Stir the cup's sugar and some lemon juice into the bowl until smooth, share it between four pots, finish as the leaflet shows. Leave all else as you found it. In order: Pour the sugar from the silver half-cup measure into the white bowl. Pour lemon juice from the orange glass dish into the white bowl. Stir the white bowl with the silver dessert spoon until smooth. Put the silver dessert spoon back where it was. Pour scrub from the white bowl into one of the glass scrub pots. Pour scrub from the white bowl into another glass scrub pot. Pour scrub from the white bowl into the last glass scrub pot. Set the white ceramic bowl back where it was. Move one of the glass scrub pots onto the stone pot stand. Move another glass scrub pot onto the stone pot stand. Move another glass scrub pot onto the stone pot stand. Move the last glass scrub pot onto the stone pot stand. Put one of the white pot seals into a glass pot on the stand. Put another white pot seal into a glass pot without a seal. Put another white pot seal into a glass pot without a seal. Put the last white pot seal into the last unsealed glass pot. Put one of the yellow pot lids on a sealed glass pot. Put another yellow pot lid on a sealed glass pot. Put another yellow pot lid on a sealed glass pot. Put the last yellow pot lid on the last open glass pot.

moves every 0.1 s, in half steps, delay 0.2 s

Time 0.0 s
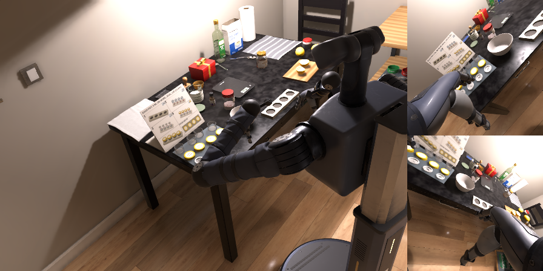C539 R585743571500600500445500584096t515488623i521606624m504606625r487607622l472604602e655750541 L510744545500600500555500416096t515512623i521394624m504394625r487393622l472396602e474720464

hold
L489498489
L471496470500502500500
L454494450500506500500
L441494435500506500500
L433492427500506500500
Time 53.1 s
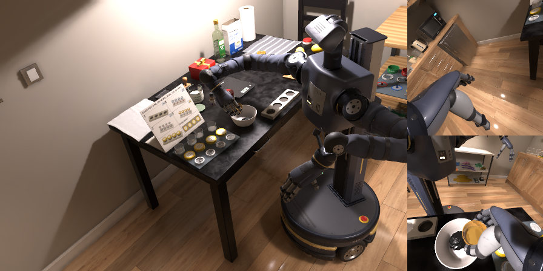C539 R508757616544588516534500406056t515510624i521581625m503582625r487576621l472577609e529731685 L554738452500600500599500516096t515512623i521394624m504394625r487393622l472396602e656704447

R502498499499500502500
R502492501491500513500
R503488503483500523500
R505486505479502528500
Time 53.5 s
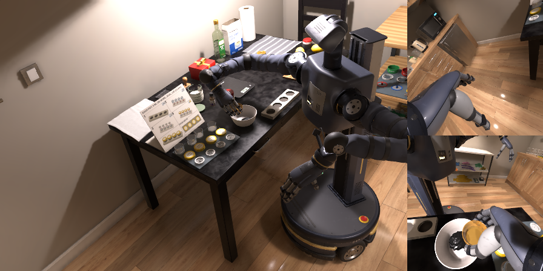C539 R508757616543589516534500406056t515510624i521581625m503582625r487576621l472577609e529730686 L554738452500600500599500516096t515512623i521394624m504394625r487393622l472396602e656704447

R505488505479502530500
R505490503479500530500
R505492503479500530500
R505494505479500528500
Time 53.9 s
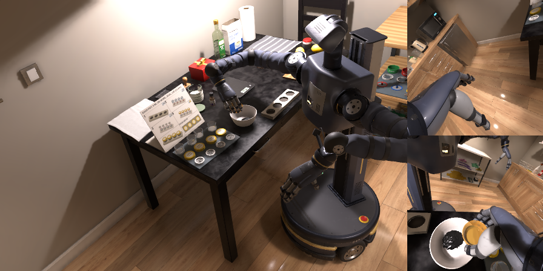C539 R508754617522598501534493406056t515510624i521581625m503582625r487576621l472577609e539726695 L554738452500600500599500516096t515512623i521394624m504394625r487393622l472396602e656704447

R508494506479500528500
R508496506479500530500
R507496504479500530500
R508498506479500528500
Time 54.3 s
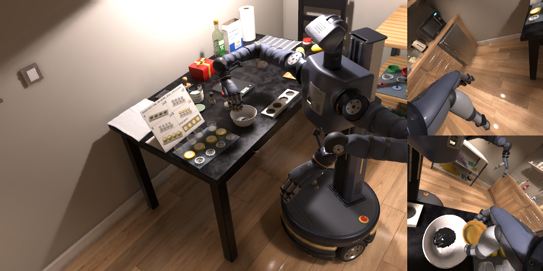C539 R508753617500599485536486408056t515510624i521581625m503582625r487576621l472577609e550718703 L554738452500600500599500516096t515512623i521394624m504394625r487393622l472396602e656704447

R508500506479500528500
R510500506477500531500e562452517
R510502508479500530500e562462515
R510504508479500530500e559468511
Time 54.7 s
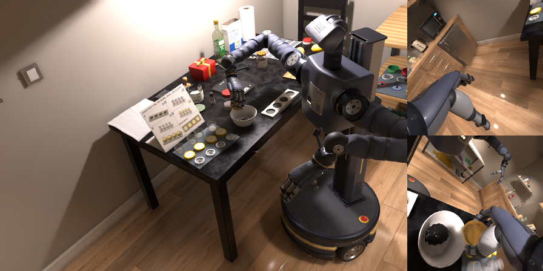C539 R509753617481594472540481410056t515510624i521581625m503582625r487576621l472577609e561710707 L554738452500600500599500516096t515512623i521394624m504394625r487393622l472396602e656704447

R510504508479500530500
R510506508479500530500
R510508508479498530500
R508508508479498530500
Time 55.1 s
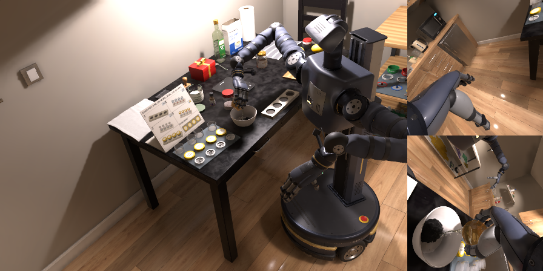C539 R510753618460582458544477413056t515510624i521581625m503582625r487576621l472577609e573703710 L554738452500600500599500516096t515512623i521394624m504394625r487393622l472396602e656704447

R508508508479500530500e546532509
R510510508481500530500e548556508
R512512507481500530500e551574505 Le498506499
R512512507479500530500e553582498
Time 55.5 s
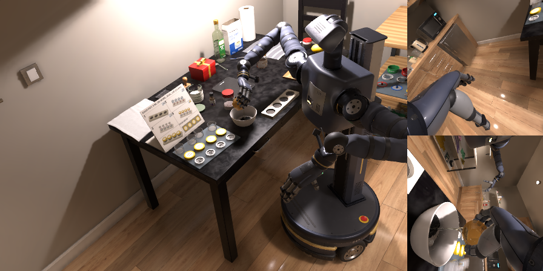C539 R512754619444563446550474417056t515510624i521581625m503582625r487576621l472577609e583705711 L554738452500600500599500516096t515512623i521394624m504394625r487393622l472396602e656704447

R510508506480498528500e544576495
R505504503488498518500e526548495
hold
hold
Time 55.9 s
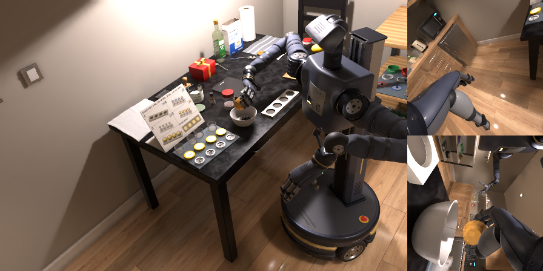C539 R514755621432540439556474421056t515510624i521581625m503582625r487576621l472577609e594722711 L554738452500600500599500516096t515512623i521394624m504394625r487393622l472396602e656705447

hold
hold
hold
hold
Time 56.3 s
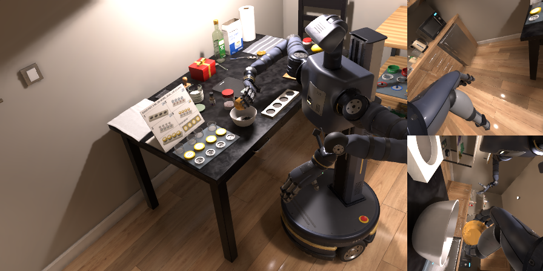C539 R514756621431537438557474422056t515510624i521581625m503582625r487576621l472577609e595724711 L554738452500600500599500516096t515512623i521394624m504394625r487393622l472396602e656705447

hold
hold
hold
hold
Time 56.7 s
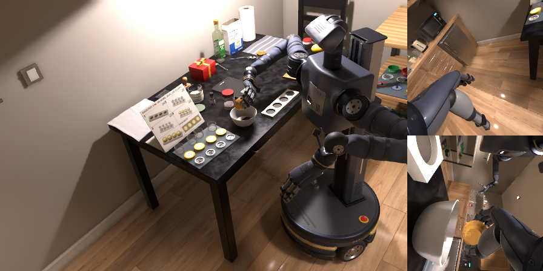C539 R514756621431537438557474422056t515510624i521581625m503582625r487576621l472577609e595724711 L554738452500600500599500516096t515512623i521394624m504394625r487393622l472396602e656705447

hold
hold
hold
hold
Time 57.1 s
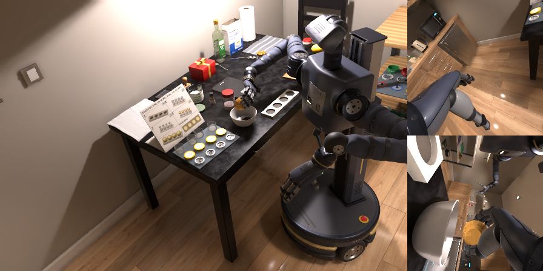C539 R514756621431537438557474422056t515510624i521581625m503582625r487576621l472577609e595724711 L554738452500600500599500516096t515512623i521394624m504394625r487393622l472396602e656705447

hold
hold
hold
hold
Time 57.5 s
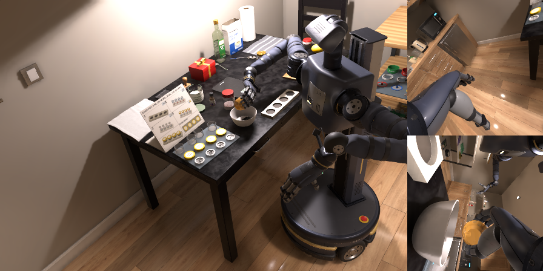C539 R514756621431537438557474422056t515510624i521581625m503582625r487576621l472577609e595724711 L554738452500600500599500516096t515512623i521394624m504394625r487393622l472396602e656705447

hold
hold
hold
hold
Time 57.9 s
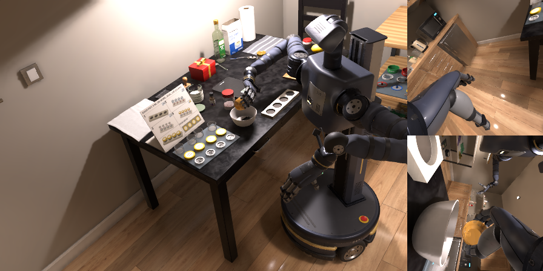C539 R514756621431537438557474422056t515510624i521581625m503582625r487576621l472577609e595724711 L554738452500600500599500516096t515512623i521394624m504394625r487393622l472396602e656705447

hold
hold
hold
hold
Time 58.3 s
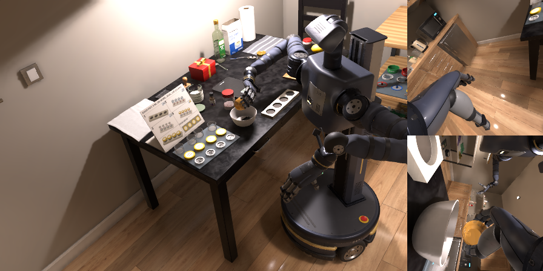C539 R514756621431537438557474422056t515510624i521581625m503582625r487576621l472577609e595724711 L554738452500600500599500516096t515512623i521394624m504394625r487393622l472396602e656705447

hold
hold
hold
hold
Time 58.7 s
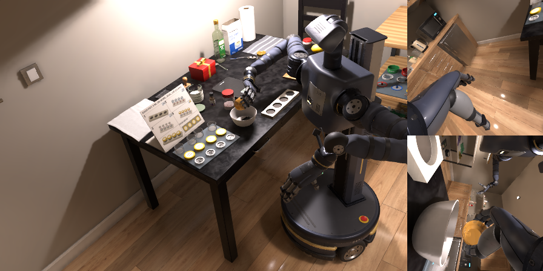C539 R514756621431537438557474422056t515510624i521581625m503582625r487576621l472577609e595724711 L554738452500600500599500516096t515512623i521394624m504394625r487393622l472396602e656705447

hold
R495494495512500482500
R489490490524500465500
R486488487529502459500
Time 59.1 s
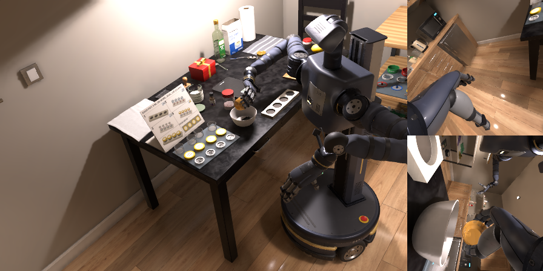C539 R514756621431537438557474422056t515510624i521581625m503582625r487576621l472577609e595724711 L554738452500600500599500516096t515512623i521394624m504394625r487393622l472396602e656705447

R485486490529502459500
R485484491527500460500
R487488491527500460500
R487490491529502459500i499490499m501492498r501499500
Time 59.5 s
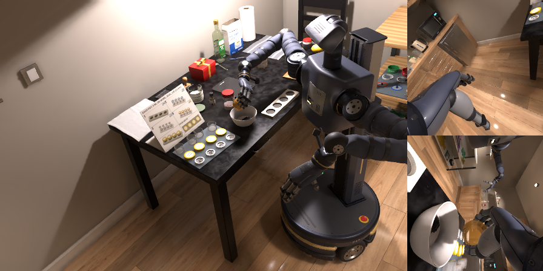C539 R511754619446566448549475417056t515510624i521581625m503582625r487576621l472577609e584713712 L554738452500600500599500516096t515512623i521394624m504394625r487393622l472396602e656705447

R487492491529502459500
R487494491529500459500
R487498491528500457500
R488500493528500457500
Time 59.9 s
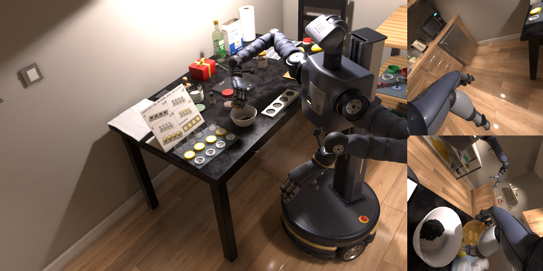C539 R510753618469588465542479412056t515510624i521581625m504582625r488576621l472577609e568712709 L554738452500600500599500516096t515512623i521394624m504394625r487393622l472396602e656705447

R490502492529500459500
R492502492527500462500
R491504496525504462500e436506463
R488500509516514475500
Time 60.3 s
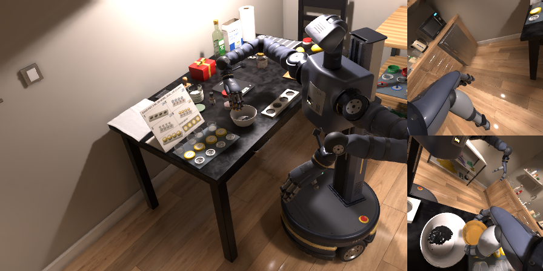C539 R508754617500599485537486408056t515510624i521581625m504582625r488576621l472577609e549716702 L554738452500600500599500516096t515512623i521394624m504394625r487393622l472396602e656705447

R486494524506526490500
R484490540501540498500
R479488547501548498500
R476486550501552496500
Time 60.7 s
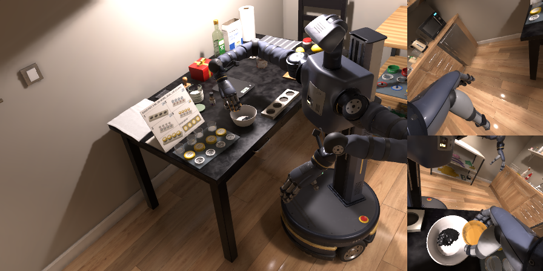C539 R506754619518598495525491404056t515510624i521581625m504582625r488576621l472577609e543717699 L554738452500600500599500516096t515512623i521394624m504394625r487393622l472396602e656704447

R475486548501552496500
R476488550501552496500
R476488550501552496500
R476486550499552496500
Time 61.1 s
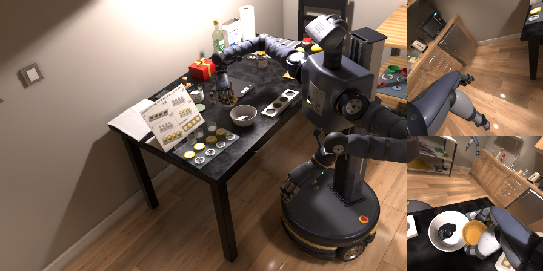C539 R501751629518598489487491401056t515510624i521581625m504582625r488576621l472577609e555714705 L554738452500600500599500516096t515512623i521394624m504394625r487393622l472396602e656704447

R478486549499552496500e550496516
R478488549501552496500e547500512
R478488549499552498500
R476488550499552496500
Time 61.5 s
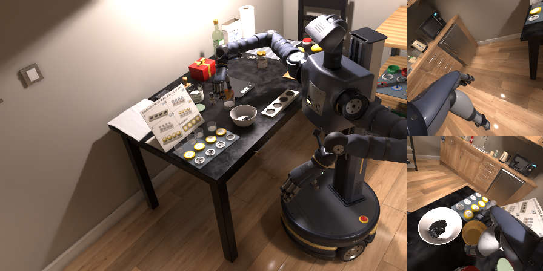C539 R495748641515597481445493417056t515510624i521581625m504582625r488576621l472577609e569713710 L554738452500600500599500516096t515512623i521394624m504394625r487393622l472396602e656705447

R476490550499552496500
R476492550497552497500
R479494545498548499500
R489498528500530500500
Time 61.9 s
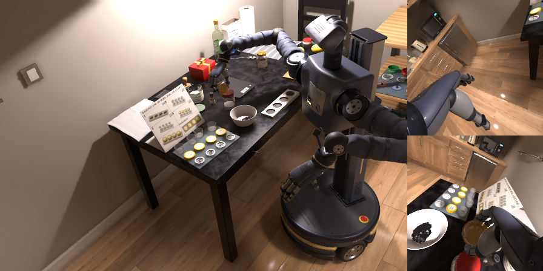C539 R490746652510596475417494444056t515510624i521581625m504582625r488576621l472577609e577710711 L554738452500600500599500516096t515512623i521394624m504394625r487393622l472396602e656705447

R496498509500510500500
hold
R499500498
hold
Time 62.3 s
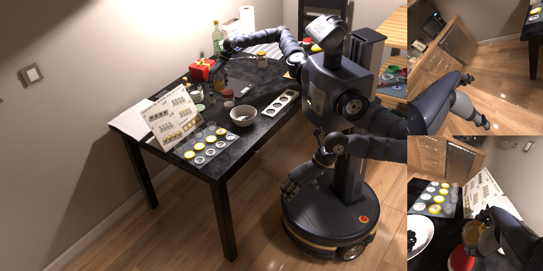C539 R488745657505596473408494461056t515510624i521581625m504582625r488576621l472577609e580709711 L554738452500600500599500516096t515512623i521394624m504394625r487393622l472396602e656705447

hold
hold
R501500498
hold
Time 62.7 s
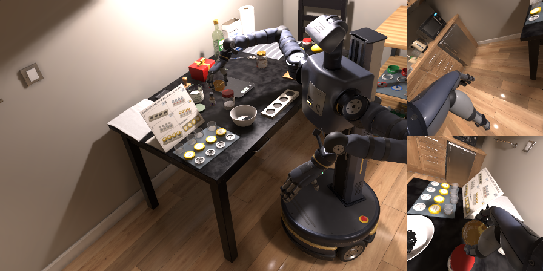C539 R488745657506596473408494460056t515510624i521581625m504582625r488576621l472577609e579709711 L554738452500600500599500516096t515512623i521394624m504394625r487393622l472396602e656705447

R500500500
hold
hold
R491500521498522499500
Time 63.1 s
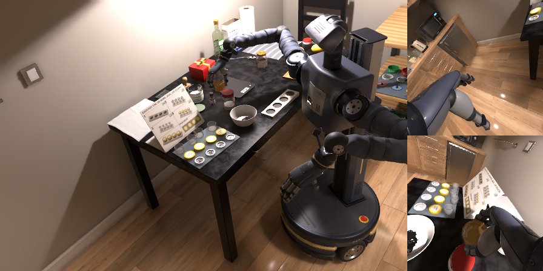C539 R488745656506596473408494460056t515510624i521581625m504582625r488576621l472577609e579709711 L554738452500600500599500516096t515512623i521394624m504394625r487393622l472396602e656705447

R482500542498544499500e519496501
R478498549498552499500
R478498549496554499500
R477500547496554499500
